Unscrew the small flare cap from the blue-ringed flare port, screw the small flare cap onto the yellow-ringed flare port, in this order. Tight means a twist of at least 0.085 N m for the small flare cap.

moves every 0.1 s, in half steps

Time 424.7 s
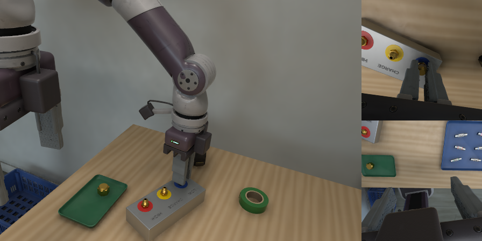C528 R457556310500600500484500401094e417442313 L508597360500600500539500592014e454501381

L498498502500378502500
L498498502500378500500
L498498502500378500500
L498498502500378500500
L498498502500378500500
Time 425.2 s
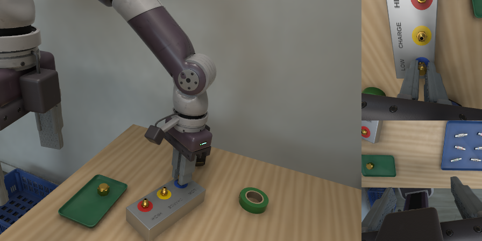C528 R457556310500600500484500401094e417442313 L508597360500600500433500574014e454501381

L498498502500378500500
L498498502500378502500
L498498502500378502500
L498498502502378500500
L498498502502380500500
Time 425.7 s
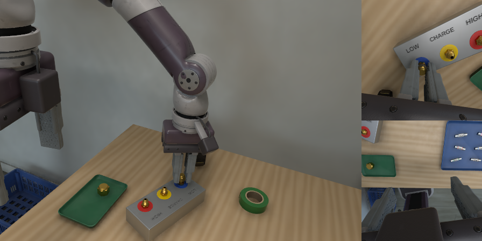C528 R457556310500600500484500401094e417442313 L508597360500600500404500472014e454501381

L498498502500382500500
L498498502500398500500
L498498502500422500500
L498498502500452500500
L498498502500480500512
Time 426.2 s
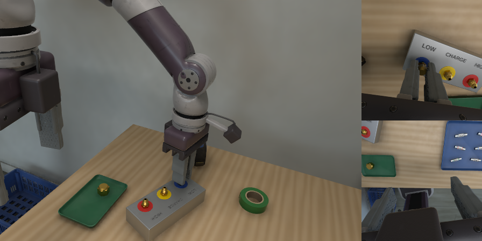C528 R457556310500600500484500401094e417442313 L508597360500600500446500416014e454501381

L498498502500494500500
hold
hold
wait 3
L498498500500550500500
L498498500500600500500
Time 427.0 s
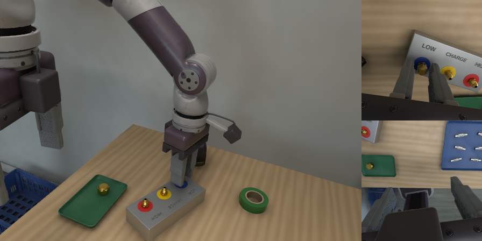C528 R457556310500600500484500401094e417442313 L508597360500600500435500424026e454501381

L496498502500620500500
L496498502500620500500
L498498502498622500500
L498498502498622500500
L498498502498622500500
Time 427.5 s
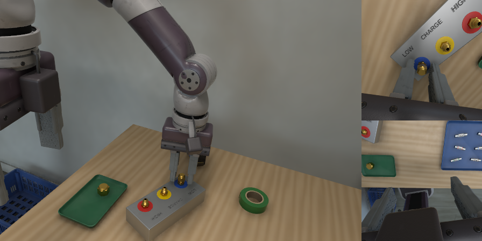C528 R457556310500600500484500401094e417442313 L508597360500600500403500524026e454501381

L498498500500622498500
L498498502500624498500
L496498502500622500500
L498498502500620500500
L498498500500620500500
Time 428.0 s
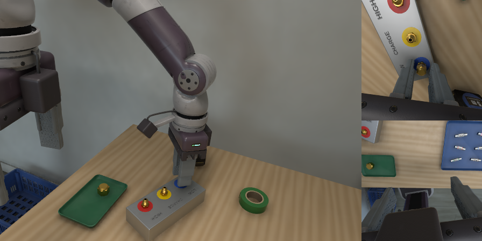C528 R457556310500600500484500401094e417442313 L508597360500600500480500598026e454501381

Re504502500 L498498500500622500500e504498498
L496498502500622500500
L496498502498622500500
L498496502498620500500
L498498502500622498500
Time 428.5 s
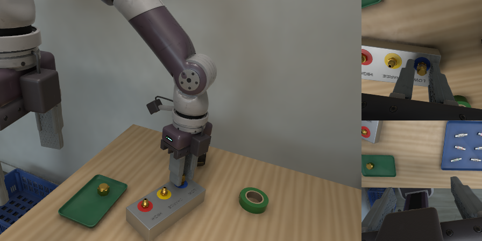C528 R457556310500600500484500401094e417442313 L508597360500600499580501560026e454500381

L498498502500622498500
L498498500500622500500
L498498500500620500500
L498498502500622498500
L498498502498618498500
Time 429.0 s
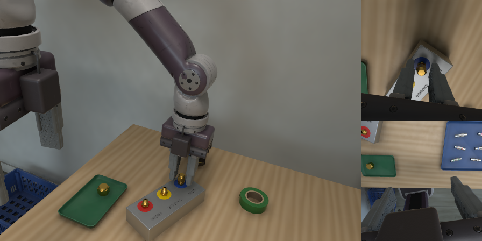C528 R457556310500600500484500401094e417442313 L508597360500600500589500454026e454500381

L498498502498602500500
L498498500500578500500
L498498500500548498500
L496498502500520498474
L498496502500506500500
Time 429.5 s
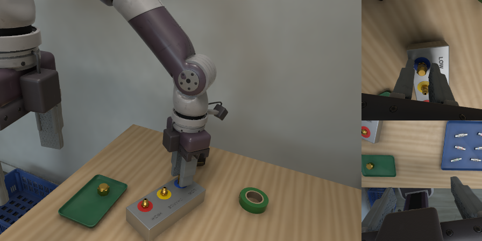C528 R457556310500600500484500401094e417442313 L508597360500600500547500412015e454500381

hold
L498496502
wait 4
L498494502
hold
hold
L498494502500450500500
